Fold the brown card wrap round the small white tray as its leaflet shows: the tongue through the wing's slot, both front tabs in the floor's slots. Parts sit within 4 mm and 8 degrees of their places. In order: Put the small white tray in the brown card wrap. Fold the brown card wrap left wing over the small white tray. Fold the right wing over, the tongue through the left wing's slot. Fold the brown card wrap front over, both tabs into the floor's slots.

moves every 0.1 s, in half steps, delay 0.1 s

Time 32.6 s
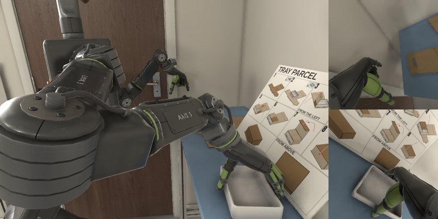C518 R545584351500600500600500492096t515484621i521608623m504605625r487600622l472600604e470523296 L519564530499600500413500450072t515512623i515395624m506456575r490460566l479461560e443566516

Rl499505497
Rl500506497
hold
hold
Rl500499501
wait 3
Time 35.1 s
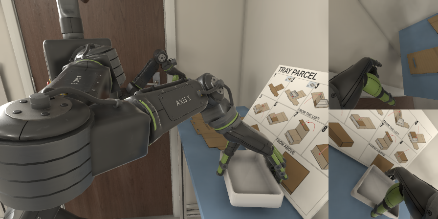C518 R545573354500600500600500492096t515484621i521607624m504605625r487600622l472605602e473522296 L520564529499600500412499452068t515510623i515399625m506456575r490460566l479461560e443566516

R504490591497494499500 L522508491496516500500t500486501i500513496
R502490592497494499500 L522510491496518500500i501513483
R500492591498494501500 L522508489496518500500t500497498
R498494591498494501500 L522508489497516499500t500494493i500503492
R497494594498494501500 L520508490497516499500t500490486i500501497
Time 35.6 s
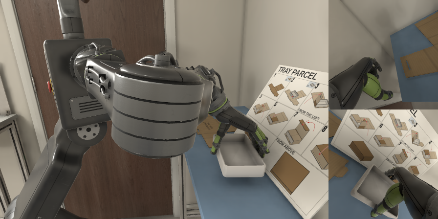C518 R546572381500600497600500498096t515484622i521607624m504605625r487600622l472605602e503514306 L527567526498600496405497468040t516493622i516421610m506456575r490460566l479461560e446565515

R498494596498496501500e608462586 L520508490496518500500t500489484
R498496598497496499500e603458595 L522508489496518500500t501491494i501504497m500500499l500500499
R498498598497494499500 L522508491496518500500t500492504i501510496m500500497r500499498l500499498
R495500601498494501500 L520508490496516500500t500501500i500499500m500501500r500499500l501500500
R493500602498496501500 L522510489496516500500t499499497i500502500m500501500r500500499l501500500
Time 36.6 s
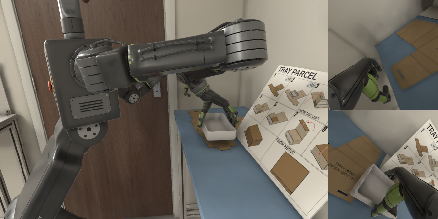C518 R546574431500600492600500505096t515484622i521607624m504605625r487600622l472605602e539503363 L540573520495599489400495499029t516483607i516423608m506456575r490459566l478461560e454559513

R496502575500498500500e507502577 L502498499499502498500
R496502564t501511503i499497501
R495502558
R497504551
R497506546i500495502
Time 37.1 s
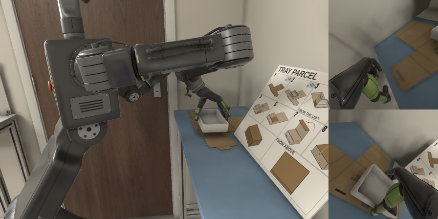C518 R545576450500600491600500506096t516486622i521608623m504605625r487601622l472605602e540505381 L540573520496599489400496500029t516484607i516423608m506456575r490459566l478461560e454559514

R498508544
R499510539t499510502i500493502m500499500r500498500
R498510533t499511503
R496512527t498514504i500490503m500493501r501495501
R497510514t501514503i500489502m500492500r500498500
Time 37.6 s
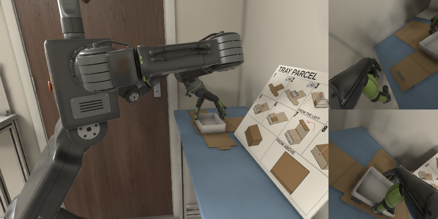C518 R545578460501600492600500506096t513492624i520603625m504603625r487599622l472605602e539508390 L540573520496599489400496500029t516484607i516423608m506456575r490459566l478461560e454559514

R498506505t503516503i501487502r500498500
Rt505518503
Rt505520504r500498500
Rt506521504m500494501l500499501
Rt506523504i500488503r500497500
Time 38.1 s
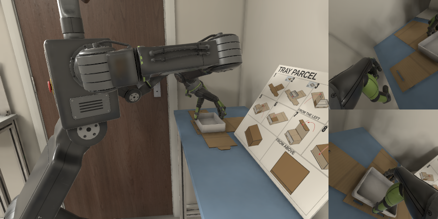C518 R545579460500600492600500506095t513492624i521601625m504602625r487597621l472605602e539508391 L540573520495599489400495500029t516484607i516423608m506456575r490459566l478461560e454558514

hold
Rt507523504i500487503m500492501l500499501 L496496500
hold
Ri500486502r500497501l500499501
Rl500501499
hold
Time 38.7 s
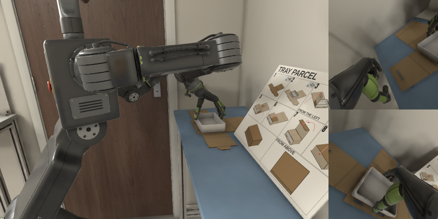C518 R545578460500600492600500506095t514492624i520601625m504602625r487596621l472603603e539508391 L540573520496599489400496500029t516484607i516423608m506456575r490459566l478461560e453559514

Rt504512503i500494502m500496501r500499500l500501499
Rt500501500i500501500m500501500r500501500
Rt500498500i500502500m500503500r500503500l499504498
Rt500496499i500504499m500504500r500505500l499507496
R497506497t501492496i500510495m500510496r500516498l499512492
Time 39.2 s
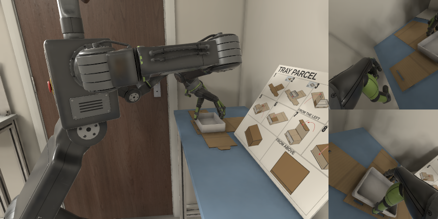C518 R545579460501600492600500506096t514489623i520605624m503605625r486597621l472605602e539508391 L540573520496599489400496500029t516484607i516423608m506456575r490459566l478461560e453559514

Rt501491495i501509495r501518497l500506496
Rt501494497i501507496m500506497r502518495l500503498
Rr501505497
R499486496503500501500r500499499e500490496
R497468497509498501500e501480487
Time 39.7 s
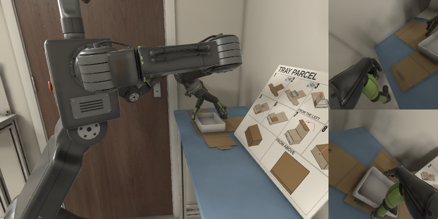C518 R545579460500600492600500506096t515482620i521610623m503613622r488615617l472610598e539507391 L540573520495599489400495500029t516484607i516423608m506456575r490459566l478461560e453559514

R499454487513498499500r500498501
R500452468511500500500r500499501
R501460465507500501500 L499498498
hold
R499494496
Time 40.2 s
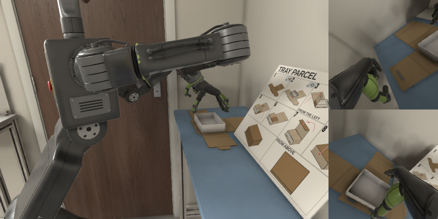C518 R545569455500600500600500507096t515482620i521610623m503613622r488613618l472610598e540503381 L540573520495599489400495500029t516484607i516423608m506456575r490459566l478461560e453559514

hold
hold
Rm501498500
Rt500501501i498502499m500483501r500492502
Rt500504502i496499500m501453491r500459499l501478509
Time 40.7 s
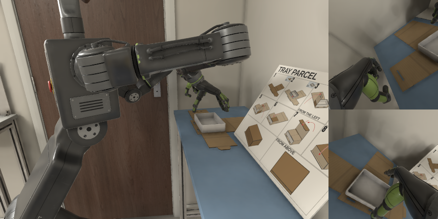C518 R545569455500600500600500507096t515482620i521610622m504609622r488611619l472610598e540503381 L540573520496599489400496500029t516484607i516423608m506456575r490459566l478461560e453558514

Rt500505503i495497501m501439468r501432473l505444501
Rt500505502i496496501m502451455r502439454l507432475
Rm501476463r502468451l506452456
Rm501493481r500493472l502483461
Rr501500489l501499483
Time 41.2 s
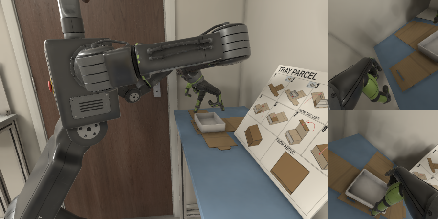C518 R545569455500600500600500507072t515487622i515605624m506544576r489540569l478538564e540503381 L540573520495599489400495500029t516484607i516423608m506456575r490459566l478461560e453559514

Rr500501497l501500496
R500500494502500499500t501510502i500491502m500500499r501500498l500500497 L497500497
R504502466508500499500t501516502i500482498 L490508491
R508504439515500500500i500484497r500500499 L483518483
R508508430518498501500i500487490 L478522478
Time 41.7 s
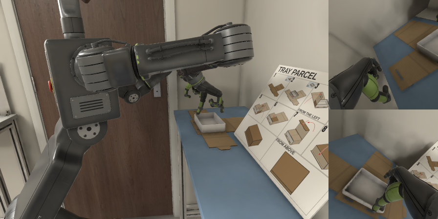C518 R546570449500600506600500507051t515500624i515588623m506544574r490540566l478539560e540504371 L538575519496599489400496500029t516484607i516423608m506456575r490459566l478461560e451561513

R509514436518498501500i500495492e491512409 L480522478
R508520449518498501500 L480522482
R506522461518498501500t499493499i500497499 L478524483
R503530471515496500500t500511500i501487497m500500497r500500498l501501498 L480522482500498500500
R502532478513496499500t500502498i500501500m501500500r500501500l501500500 L481522484
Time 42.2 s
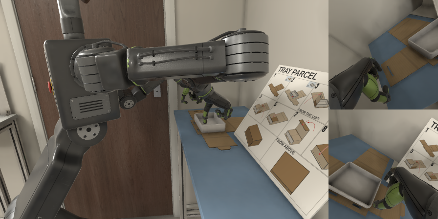C518 R549577436498597523599500510039t515506626i516576614m506544573r490540565l479539559e537510350 L533582513496599489400496499029t516484607i516423608m506456575r490459566l478461560e446568511

R501522487508498499500t500505493r500500501 L487512490
Rt499500490i499508501m500500502r500500501
Rt500502492
Rt500508498i500494499m499500499r500500499l500500499 L498500501
R496500501t500499500i500501500m500500499r499500500
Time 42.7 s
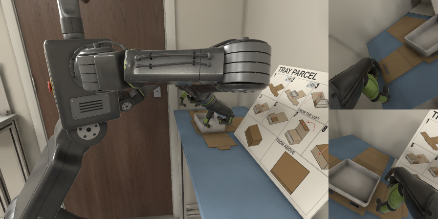C518 R549579435498597525599499511035t515512617i515580615m506544574r490540566l479539560e536512347 L532584512496599489400495499029t516484607i516423608m506456575r490459566l478461560e444569511

R496512501t500500498i500501500r500500501
R494524502m500500501r500500501
R494528502
R496528501502500499500
R498524501l500500501
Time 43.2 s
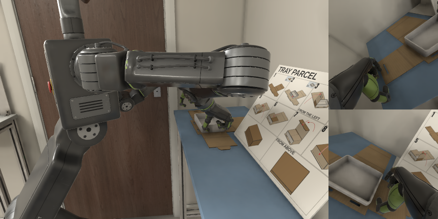C518 R548585435498597526599499511038t515511614i515583615m506544575r490540567l479539559e536516348 L532584512496599489400495499029t516484607i516423608m506456575r490459566l478461560e444569511

R498520501
R496518500e503502507
R497518497e501506508
R494518496498502501500e501510502
R491518493t499498502e500510500
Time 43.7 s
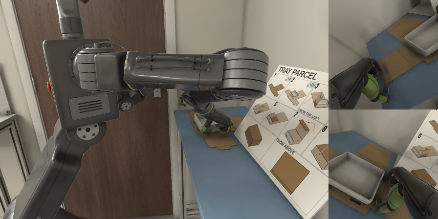C518 R548588435498596527599499510036t516512613i515583615m506544575r490540567l479539560e536517348 L531583512496599489400496499029t516484607i516423608m506456575r490459566l478461560e444569511

R481518486e499508496
R474516478t498496502
R468516474t496493502
R467516472
R471516477t493490503
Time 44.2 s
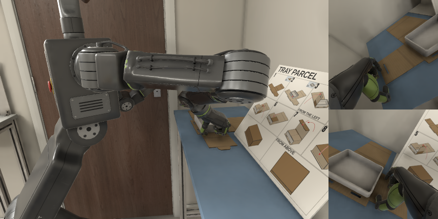C518 R544588432499596527599498510033t519516613i515584615m506544575r490540567l479539560e535517345 L532584512496599489400496499029t516484607i516423608m506456575r490459566l478461560e444569511

R478516483t492489503i500498501
Rt491488502
Rt490486502i500498501
R490518491t490485501
R490518491t489485501
R490516491t489485501 L502496499
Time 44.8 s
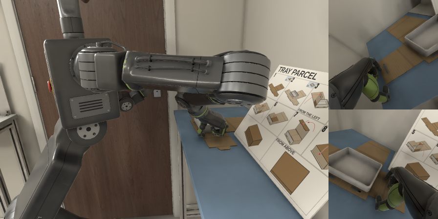C518 R542588430499596527600499510035t518514614i515583616m506544575r490540567l479539560e535517344 L532584512496599489400496499029t516484607i516423608m506456575r490459566l478461560e444569511

R491506495t489486501 L524496495501500502500
R492492497t489487500i499499499 L548498491501502504500e545468499
R497482499t499499499 L556498490500502506500e549456508
R502476499t505510495i500496492 L551498492500500506500e545454510
R507480486498498501500t508515493i501496492 L542498496e539464500
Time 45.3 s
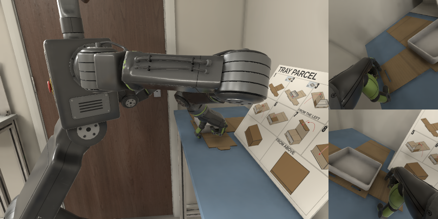C518 R542585430498597526600499510043t510504613i515581613m506544575r490540567l479539560e534516343 L543584511491599489400491500029t516484607i516423608m506456575r490459566l478461560e454561511

R513488469493494503500t506512493i501497494 L535498497501500502500
R523494444488492507500t503509498i500497500m500500499r500500499l500500499 L525500497501500502500
R527498429485492510500t501502500i500499500e466478438 L514502497e511490496
R524498432486494508500t501501500 L506506498500500500500e507496495
R519498445490496506500i500501499l501500500 L500510500
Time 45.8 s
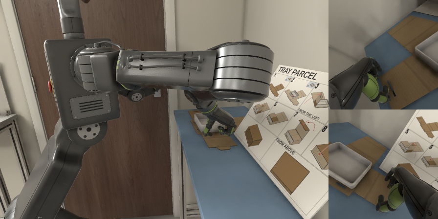C518 R547584416491598517599507515028t515517608i516576608m506544574r490540566l478539559e527511330 L549585510489599490401489500029t516484607i516423608m506456575r490459566l478461560e459556510

R513506462491496506500 L499512503
R507512475 L497516503
R505516485496500501500 L496514501
R501518491 L496512500
R499516496 L497510499
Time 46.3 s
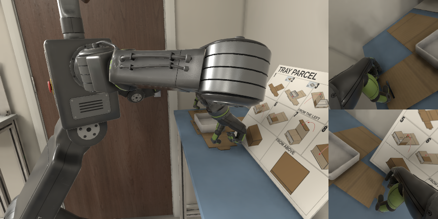C518 R550587408487599511598511517029t516517607i516577607m506544574r490540566l479539559e524512326 L550589510489599489401489500029t516484607i516423608m506456575r490459566l478461560e459558509

R499512498 L498508501
R498510501 L498506501
R496508501 L496506501
L496506501
hold
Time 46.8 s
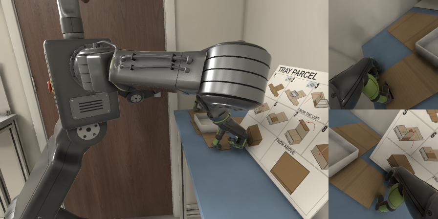C518 R550590408488599511598511517029t516517607i516577607m506544574r490540566l479539559e525513326 L550590510490599490401490500029t516484607i516423607m506456575r490459566l478461560e459558509

hold
R491502499i500500501 L494504500i499498501
R485500500 L490502502i499498502
R482500499t500499500i500500502 L487500501
R482498499 L487498501
R482500499 L487500501
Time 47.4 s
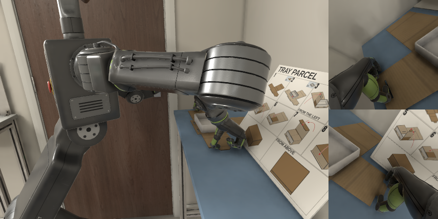C518 R548590407488599511598510517029t516517607i516577607m506544574r490540566l479539559e524513325 L549590510490599490401490500030t516484607i516422608m506456575r490459566l478461560e458559509

R482500499 L485500500
R478500498 L478502500
R471500499 L472502500e478508515
R469502497 L468502500i500501500
R469502497 L468502500
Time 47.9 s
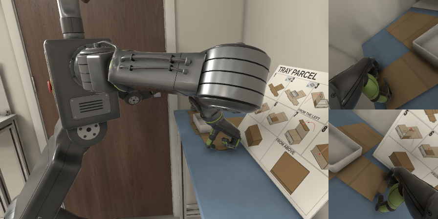C518 R544590407488599511598510517030t516516607i516578608m506544574r490540566l479539559e523514325 L544590510490599490401490500030t516484607i516421608m506456575r490459566l478461560e453561512

R473502498 L474502500i500502500
R482500499i499500500 L483500500
R493492499 L494492500
R501482502t500503499i499501500 L501484502
R503476512502502499500t500504499i500501500 L499480507
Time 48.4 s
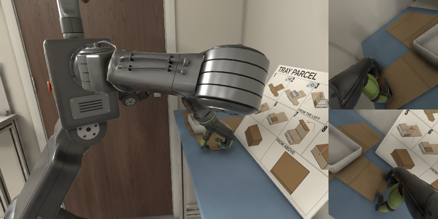C518 R540588407487599511598511517029t516516607i516578608m506544574r490540566l479539559e523514324 L541589510489599490401489500029t516484607i516423608m506456575r490459566l478461560e451562513

R502476525505502496500 L490484513501500497500
R502478549509504494500t500505499i501494499m500500499r500500499e530492537 L480486519500500496500
R502478570512506493500t500502500i500496499m500500501r500500501e541492559 L468488523500500494500
R502480592517508489500i500496499m500500501e549500579 L461492531499500492500
R502482596519510488500t500504499i501495498m500500499r500500499e548506586 L457494532501500491500
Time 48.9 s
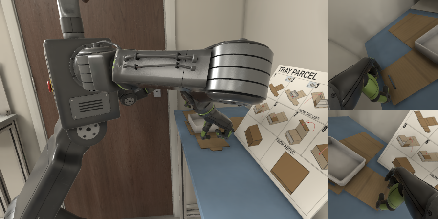C518 R542583419492598519599505513022t516522606i516574607m506544574r490540566l479539559e531513336 L536586514493599490400493500029t516484607i516423608m506456575r490459566l478461560e445564516

R499488563512506493500t501511497i502488496m500500497r500500497l500500498e528506560 L470496521500500494500
R497494520t500499500i500498500m501500500r500500499l500501500e506504521
Ri499503502m500500502r500500501l500500501
R499498496t500493502m500500502
hold
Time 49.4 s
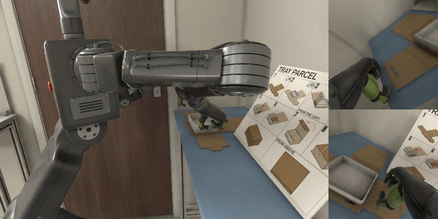C518 R542581430498597526600500510019t516523606i517571607m506544574r490540566l479539559e535513344 L532585518496599490400496500029t516484607i516423608m506456575r490459566l478461560e441566518

L498498501
L498502501
L502510499
L503516497
L501516497501498502500
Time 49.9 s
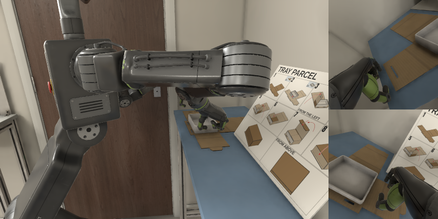C518 R542581430497597526599500510022t517521606i517572607m506544574r490540566l479539560e535513344 L532587518496599490400496500029t516484607i516423608m506456575r490459566l478461560e441566517

L500514500
L498512501
L497510499
L497508499
L497508499i500499500
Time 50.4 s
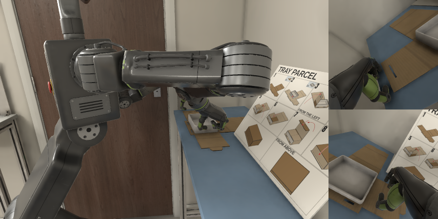C518 R542581430497597526599500510022t517521606i517572607m506544574r490540566l479539560e535513344 L533590517496599490400496499029t516484607i516424607m506456575r490459566l478461560e441567517

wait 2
Li500498501
hold
L497504497
R500498500 L496500491i499498502
R501498502 L497498477
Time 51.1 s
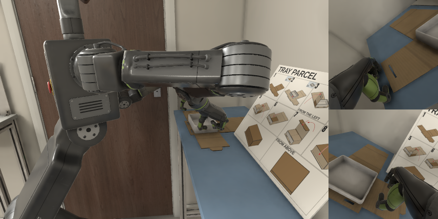C518 R542582430497597526599500510022t517521606i517572607m506544574r490540566l479539560e535513344 L533591517496599490400496499029t516483607i516423607m506456575r490459566l478461560e440567516

R503498501 L498498462i499498502
L498500464
L498502479
R500498500 Li500499501
R501498502
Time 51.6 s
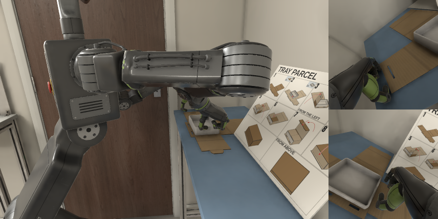C518 R543582431497597526599500510022t517521606i517572607m506544574r490540566l479539560e535513344 L533590511496599490400496499030t516483607i516422608m506456575r490459566l478461560e441568515

hold
R501498502
Li500500501
hold
Li500501500
L497502497
hold
R496506500
